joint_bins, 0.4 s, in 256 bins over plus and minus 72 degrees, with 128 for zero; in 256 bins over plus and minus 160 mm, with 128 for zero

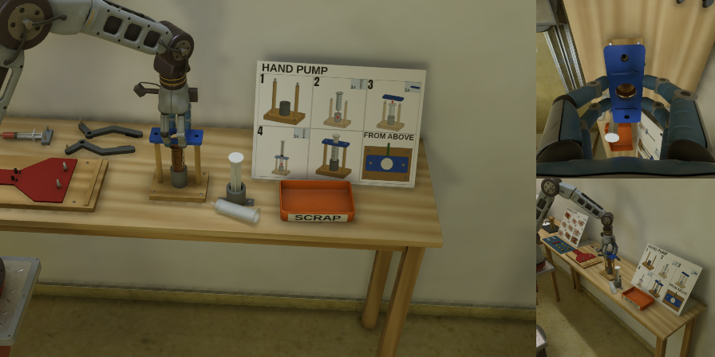R joints 44 28 99 0 53 -43, 691 -392 175, 0 -1 -100, 100 -2 0, 41, tips 18 -28 146, 18 29 146, -18 29 146, -18 -28 146. Torso joints 384. Base. Camera -587 -608 1228, 73 0 -68, 3 -100 4

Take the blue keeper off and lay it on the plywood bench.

122 128 120 128 135 134 52 128 128 128 128 128 128 128 128 128 128 128 128 128 128 128 128
